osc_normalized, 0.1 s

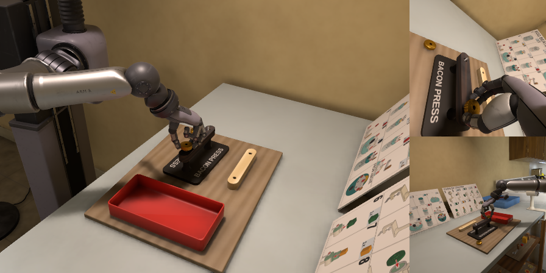R 472 -254 95, -2 -1 -100, 82 58 -3, 22, tips 12 22 104, 20 56 105, 4 58 105, -8 36 47. Base. Camera 682 -907 559, -20 81 -54, 97 26 3

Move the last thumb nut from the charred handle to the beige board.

[-0.001, -0.002, -0.001, 0.002, 0.001, 0.332, 0.83, 0.000, 0.000, 0.000, 0.000, 0.000, 0.000, 0.000, 0.000, 0.000, 0.000, 0.000, 0.000, 0.000, 0.000, 0.000]
